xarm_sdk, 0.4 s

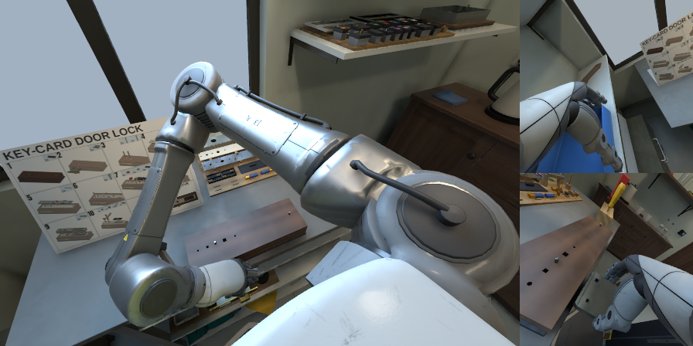R 273 -85 46, 0 0 -100, -27 -96 0, 74, tips 11 7 134, 26 97 136, 7 98 135, -11 47 60. L 405 514 386, 0 0 -100, -100 0 0, 104, tips 9 10 133, 25 -112 135, 7 -113 135, -11 -113 131. Base. Head -39 46. Camera 116 -48 581, 54 -44 -72, -63 -78 0
right.set_servo_cartesian([272.5, -84.7, 45.5, -179.9, 0.2, -15.7])
right.set_gripper_position(609)
right.move_thumb(11.5, 7.1, 133.9)
right.move_index(26.4, 97.4, 135.5)
right.move_middle(7.2, 97.8, 135.3)
right.move_ring(-10.6, 46.7, 60.4)
left.set_servo_cartesian([405.2, 514.1, 386.2, 179.9, -0.1, -90.0])
left.set_gripper_position(850)
left.move_thumb(8.8, 9.9, 133.1)
left.move_index(24.9, -112.5, 134.8)
left.move_middle(6.5, -112.6, 135.3)
left.move_ring(-11.4, -113.3, 131.3)
base.move(0.0, 0.0, 0.0)
head.move(-38.9, 45.8)

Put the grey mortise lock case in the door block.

right.set_servo_cartesian([273.9, -85.2, 45.6, -179.9, 0.2, -17.7])
right.set_gripper_position(488)
right.move_thumb(15.5, 48.1, 125.9)
right.move_index(24.2, 76.4, 134.5)
right.move_middle(6.0, 75.8, 132.2)
right.move_ring(-10.6, 46.7, 60.5)
base.move(0.0, 0.3, 0.0)
